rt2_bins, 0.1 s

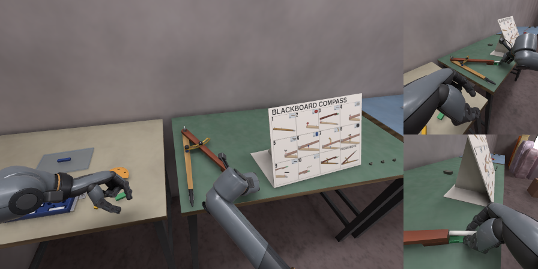R 535 -235 14, 48 10 -87, 5 -99 -9, 0, tips 19 39 123, 24 52 124, 6 44 66, -13 42 59. L 448 151 143, -25 -44 -86, -87 50 -1, 12, tips 17 -26 124, 25 -66 125, 6 -44 75, -13 -40 66. Base. Head -10 39. Camera 131 -14 612, 76 -14 -63, -18 -98 0

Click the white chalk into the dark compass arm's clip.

0 128 128 129 128 128 128 255 128 128 128 128 128 128 128 128 128 128 128 128 128 128 128 128 128 128 222 128 128 128 128 128 128 128 128 128 128 128 128 128 128 128 128 128
